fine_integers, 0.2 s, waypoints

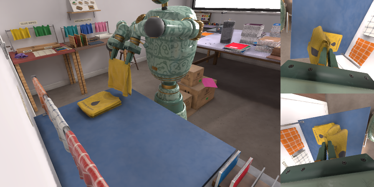R 417 -125 1025, 50 7 -86, -85 -14 -51, 7. L 386 21 1023, 50 8 -86, 85 15 51, 7. Base. Camera 881 902 1376, -48 -73 -50, -82 57 -4
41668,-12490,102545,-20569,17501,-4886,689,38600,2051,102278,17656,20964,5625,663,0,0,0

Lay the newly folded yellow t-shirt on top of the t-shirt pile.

41625,-12473,102559,-20630,17419,-4879,691,38543,2068,102290,17584,21048,5620,368,4,-49,-2
